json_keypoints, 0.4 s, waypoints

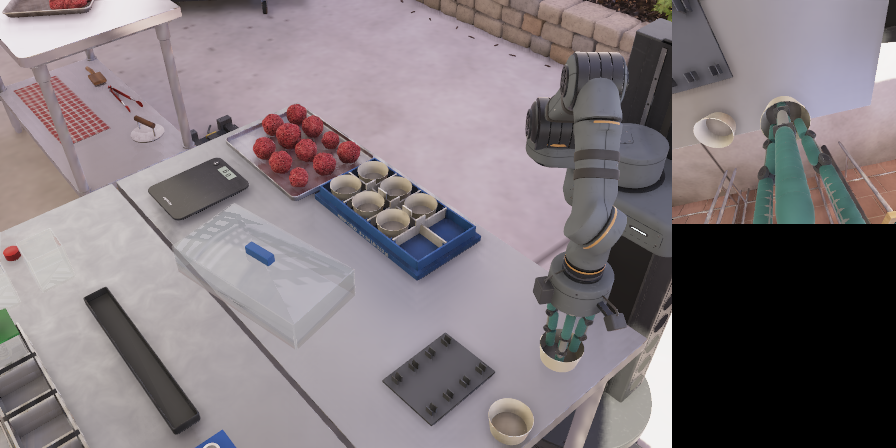R 445 158 87, 0 0 -100, -87 -50 0, 38. Base. Camera 1218 541 1092, -44 -60 -66, -78 62 -5
{"arm": {"points": [444.7, 157.5, 206.6, 469.7, 172.0, 86.6, 419.6, 143.4, 86.6]}, "base": [0.0, 0.0, 0.000]}

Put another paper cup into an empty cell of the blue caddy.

{"arm": {"points": [417.1, 63.8, 214.8, 442.0, 78.4, 94.8, 391.8, 49.8, 94.8]}}
